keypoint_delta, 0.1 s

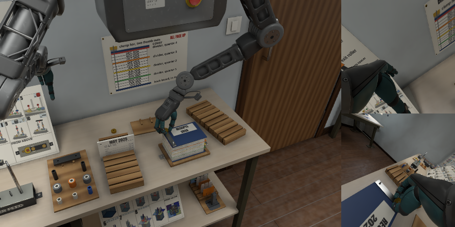R -16 803 925, 0 100 0, -78 0 -62, 14, tips 18 34 123, 23 60 124, 6 66 125, -10 42 57. L -463 620 954, 0 100 0, 39 0 -92, 96, tips 15 12 123, 21 -106 124, 4 -106 125, -13 -107 122. Base. Camera 915, 0 61 79, 100 0 0

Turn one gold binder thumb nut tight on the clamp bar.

R498499502492500487507500519t498504499i500499500m499491497r500500500 L500500501500499500500499500 B500500500
